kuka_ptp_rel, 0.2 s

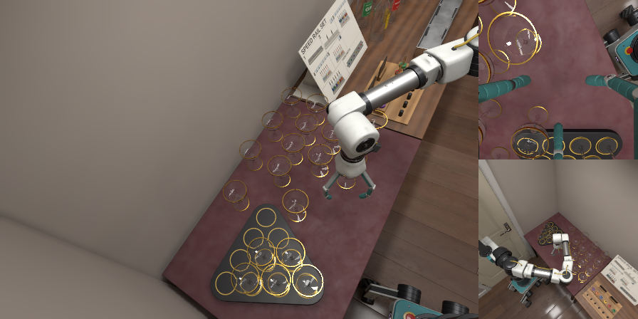R joints 76 65 -86 110 -99 82 114, 438 -268 173, 0 1 -100, -35 94 1, 94, tips 0 -54 199, 46 27 200, -46 27 200. Torso joints 414. Base. Camera 412 174 1069, 37 -41 -83, -90 -40 -20

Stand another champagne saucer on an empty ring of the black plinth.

PTP_REL {A1 0.87, A2 5.78, A3 -1.57, A4 -1.45, A5 1.41, A6 -1.92, A7 -7.08}
GRIP(94.4)
